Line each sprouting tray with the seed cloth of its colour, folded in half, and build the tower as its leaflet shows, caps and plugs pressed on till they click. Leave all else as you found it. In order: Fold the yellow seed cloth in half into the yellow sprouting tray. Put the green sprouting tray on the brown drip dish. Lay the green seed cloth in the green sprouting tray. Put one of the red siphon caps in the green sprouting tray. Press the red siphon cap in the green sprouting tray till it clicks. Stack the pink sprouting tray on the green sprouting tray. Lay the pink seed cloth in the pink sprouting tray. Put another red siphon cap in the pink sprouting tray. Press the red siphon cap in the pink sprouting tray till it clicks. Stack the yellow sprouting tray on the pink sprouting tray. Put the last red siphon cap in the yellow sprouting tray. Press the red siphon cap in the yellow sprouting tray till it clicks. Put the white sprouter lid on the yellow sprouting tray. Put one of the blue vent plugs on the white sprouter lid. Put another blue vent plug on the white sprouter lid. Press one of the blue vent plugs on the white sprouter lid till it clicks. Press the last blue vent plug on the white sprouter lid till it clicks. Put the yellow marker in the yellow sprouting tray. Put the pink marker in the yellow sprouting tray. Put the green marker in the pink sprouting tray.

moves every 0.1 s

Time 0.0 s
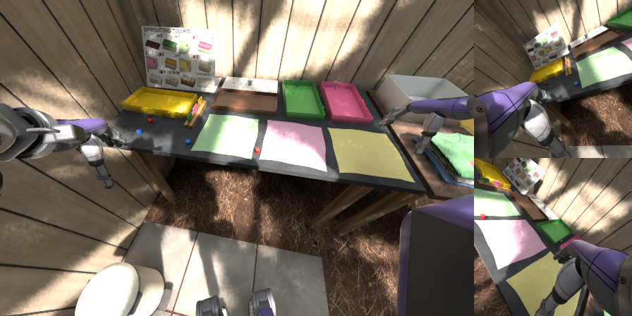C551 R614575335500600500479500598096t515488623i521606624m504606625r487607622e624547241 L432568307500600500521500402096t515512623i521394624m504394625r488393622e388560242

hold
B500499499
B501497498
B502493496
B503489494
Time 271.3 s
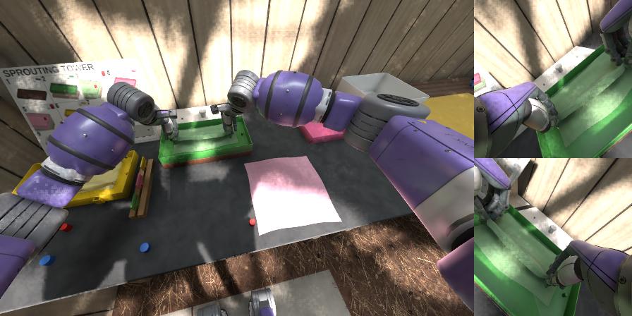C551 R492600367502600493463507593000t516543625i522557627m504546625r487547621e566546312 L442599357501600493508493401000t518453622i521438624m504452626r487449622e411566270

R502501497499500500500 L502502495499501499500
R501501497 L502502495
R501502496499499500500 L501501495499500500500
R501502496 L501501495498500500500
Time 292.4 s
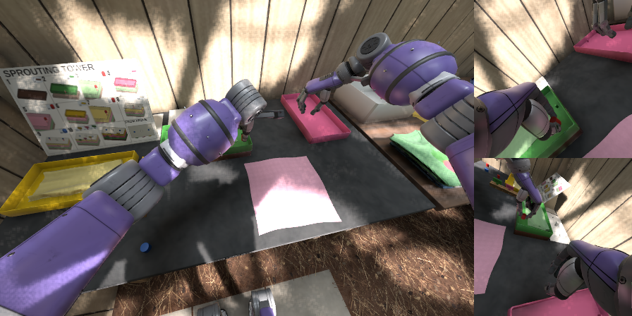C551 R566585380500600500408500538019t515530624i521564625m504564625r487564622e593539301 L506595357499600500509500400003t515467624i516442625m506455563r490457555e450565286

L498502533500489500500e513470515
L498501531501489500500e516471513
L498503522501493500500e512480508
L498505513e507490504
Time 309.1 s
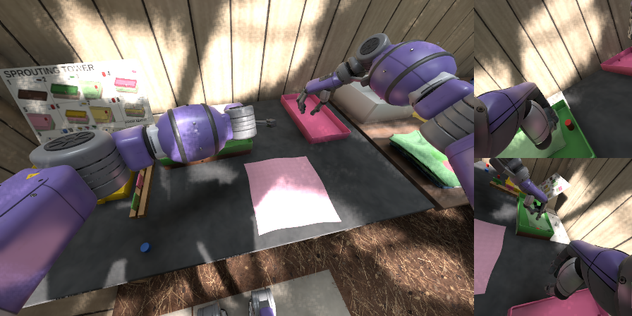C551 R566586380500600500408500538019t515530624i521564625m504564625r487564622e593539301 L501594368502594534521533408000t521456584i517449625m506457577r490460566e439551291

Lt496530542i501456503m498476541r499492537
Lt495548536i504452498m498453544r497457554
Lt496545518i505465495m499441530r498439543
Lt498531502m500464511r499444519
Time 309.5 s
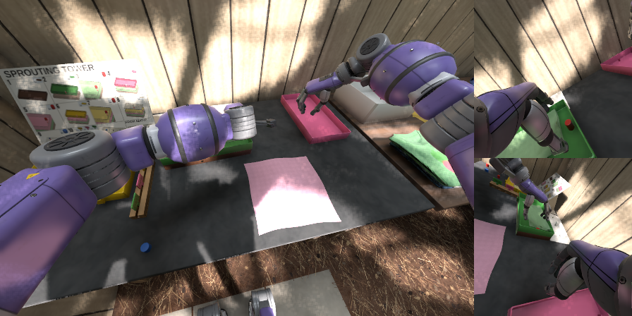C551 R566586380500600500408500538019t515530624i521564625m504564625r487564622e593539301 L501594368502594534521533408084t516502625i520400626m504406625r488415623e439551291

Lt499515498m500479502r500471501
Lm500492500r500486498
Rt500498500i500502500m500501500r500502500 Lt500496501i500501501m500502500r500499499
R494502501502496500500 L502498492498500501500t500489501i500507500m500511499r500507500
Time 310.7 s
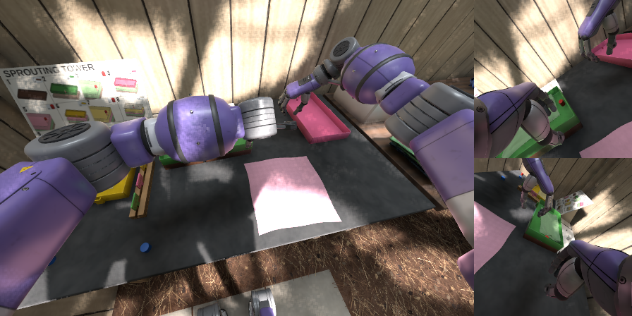C551 R551589383500599512400500508022t515528624i521566625m504565625r487566622e582541307 L506590348497599515520516403042t515483625i521425626m504426625r488424622e440547292

R479506502504489500500 L509503475493500499500t500491500i500506500m500505500r500507500e503504499
R480507501504489500500 L509507475494500499500t500495500i500506500m500505500r500506500e504506499
R480508500505489500500 L509507475494500499500t500496500e504506499
R480508500505489501500 L509507476494500499500t500498499m500501499
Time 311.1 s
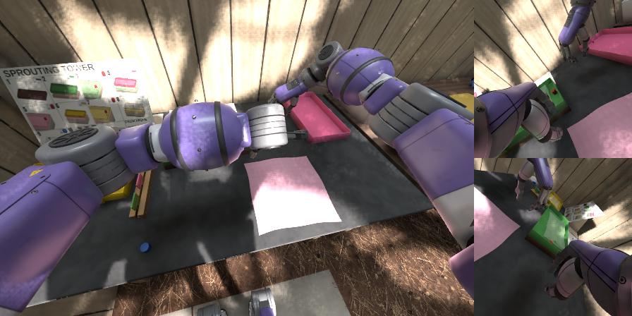C551 R542592384498598518400500490022t515528624i521566625m504565625r487566622e576542309 L510592336499600506521506402026t515475625i521434626m504434625r488433622e442549292

R480507500504489501500 L508507476494500499500t501486496i500508497m500504498
R486505500503493500500 L506505483496500499500t500498500i500500499m499500500
R494502500 Li500498500m500500501
R500500500500499500500 L501500499499500500500
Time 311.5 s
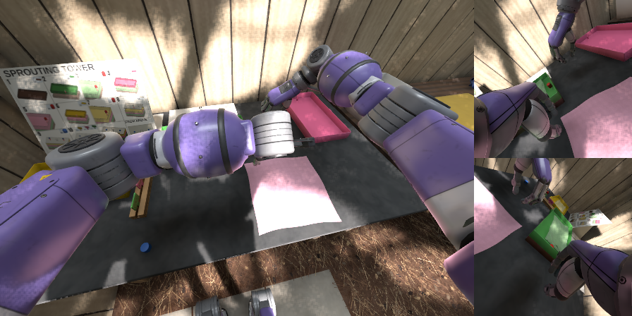C551 R536594384495597522402500480022t515528624i521566625m504565625r487566622e573543310 L513594329500600501521501402019t515470624i521436624m504435625r488434622e443552291

hold
hold
hold
B501498500
B502495500
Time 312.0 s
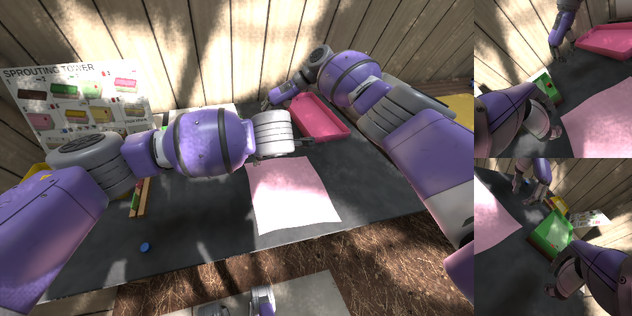C551 R536594384495597522402500479022t515528624i521566625m504565625r487566622e572543311 L513594329500600500521500402022t515472624i521434625m504435625r488434622e444552291

L500501501 B503491500
B504487500
B505483500
B506480500
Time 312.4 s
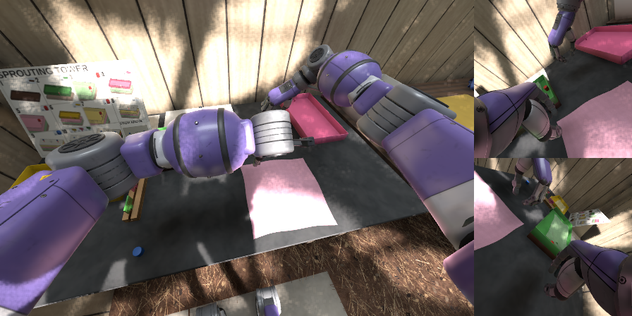C551 R536594384495597522402500479022t515528624i521566625m504565625r487566622e573543311 L513594329500600500521500402022t515472624i521434625m504435625r488434622e445552292

B507477500
B509473500
B510470500
B510467500
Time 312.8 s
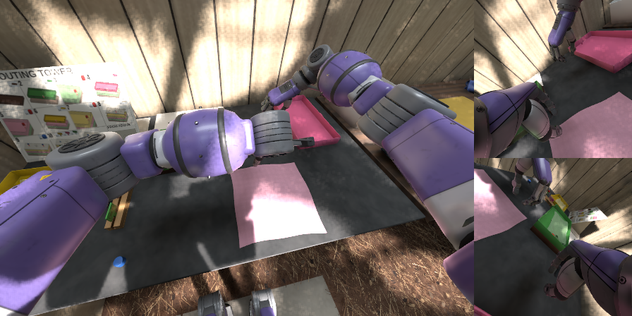C551 R536594384495597522402500479022t515528624i521566625m504565625r487566622e572543311 L513594329500600500521500402022t515472624i521434625m504435625r488434622e443552291

B510465500
B511464500
B512463500
B512463501
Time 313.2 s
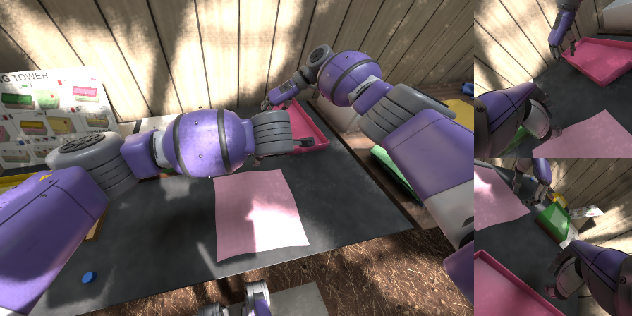C551 R536594384495597522402500479022t515528624i521566625m504565625r487566622e572543311 L513594329500600500521500402022t515472624i521434625m504435625r488434622e443552291

B512462501
B512462500
B512463500
B512463500
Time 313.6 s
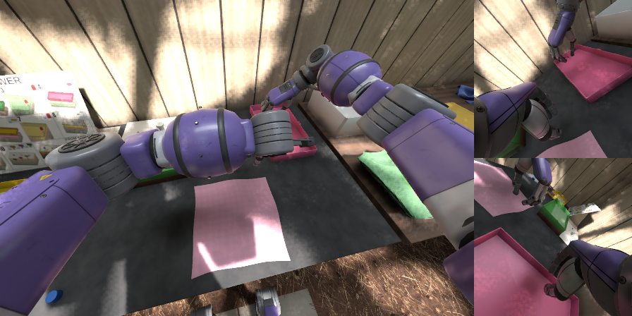C551 R536594384495597522402500479022t515528624i521566625m504565625r487566622e574543312 L512594329500600500521500402022t515472624i521434625m504435625r488434622e445552292

B511464500
B510466500
B510468500
B509471500
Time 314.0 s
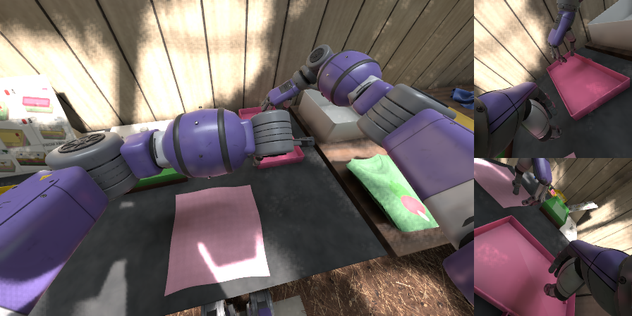C551 R536594384495597522402500479022t515528624i521566625m504565625r487566622e574543312 L513594329500600500521500402022t515472624i521434625m504435625r488434622e445552292

B508475500
B507478500
B506481500
B505484500
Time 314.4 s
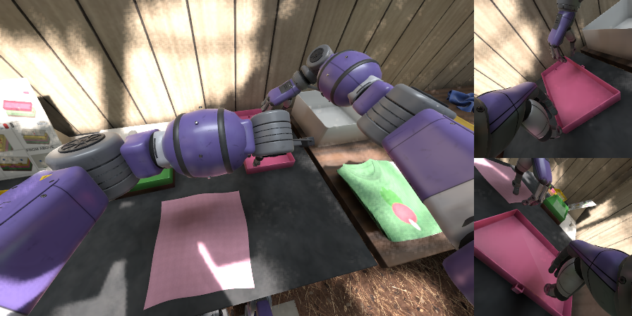C551 R536594384495597522402500479022t515528624i521566625m504565625r487566622e572543311 L513594329500600500521500402022t515472624i521434625m504435625r488434622e443552291

B504488500
B503492500
hold
hold
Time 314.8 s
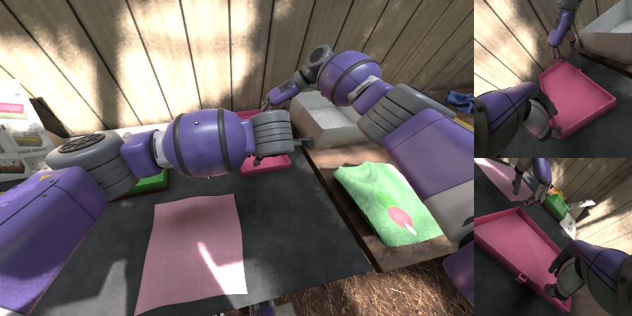C551 R536594384495597522402500479022t515528624i521566625m504565625r487566622e572543311 L513594329500600500521500402022t515472624i521434625m504435625r488434622e443552291

hold
hold
hold
R501507500 L501507500
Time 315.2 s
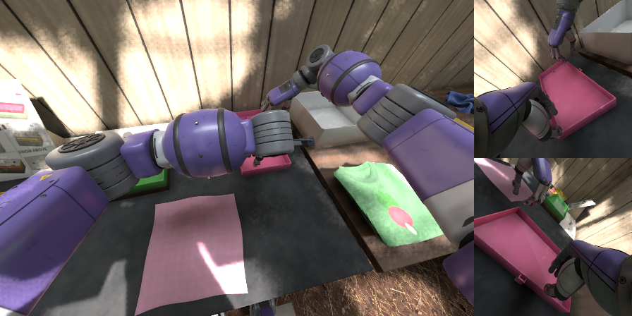C551 R536594384495597522402500479022t515528624i521566625m504565625r487566622e572543311 L513594329500600500521500402022t515472624i521434625m504435625r488434622e443552291

R501513500 L501513500
R501516500 L501515500
R501516500 L501515500
R502515500 L501515500
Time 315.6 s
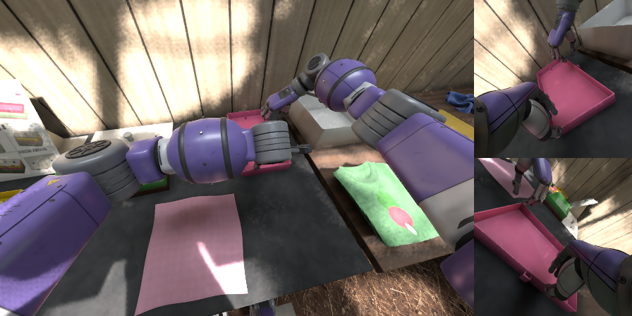C551 R536600384495597522402500479022t515528624i521566625m504565625r487566622e570545311 L513600329500600500521500402022t515472624i521434625m504435625r488434622e444555290

R502515500 L501515500
R501514500 L501514499
R500512500 L500512500
R500511500 L500511501
